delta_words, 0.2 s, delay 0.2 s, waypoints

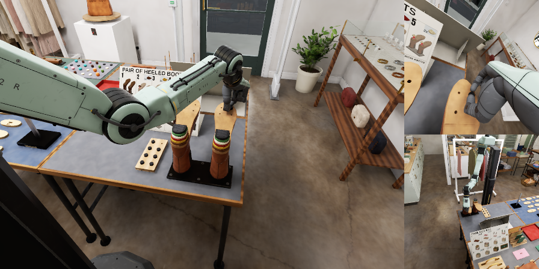R 117 483 726, -1 100 -3, 51 4 86, 4, tips 22 38 129, 24 69 131, 8 54 76, -13 51 67. Base. Camera 714, 0 65 76, 100 -1 0

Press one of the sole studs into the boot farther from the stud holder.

R up 2 tipaway 0 open 1t500499500i500501500m500499501r500499501 B500500500
